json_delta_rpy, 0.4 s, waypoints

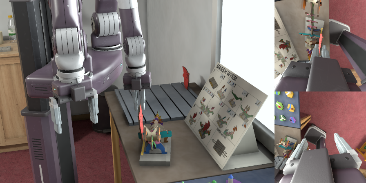R 166 -440 288, 0 0 -100, -71 -71 0, 94. L 254 -71 187, 5 1 -100, -99 -13 -5, 13. Base. Camera 553 -1306 719, -23 91 -35, 97 23 -4

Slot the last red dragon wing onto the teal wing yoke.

{"right": {"position": {"x": -0.4, "y": 0.5, "z": 0.3}, "rotation": {"roll": -0.1, "pitch": 0.0, "yaw": 0.0}}, "left": {"position": {"x": 4.8, "y": 39.0, "z": 37.8}, "rotation": {"roll": -0.1, "pitch": 1.1, "yaw": 0.9}}, "base": {"forward": -0.2, "left": -0.1, "turn_left": 0.0}}
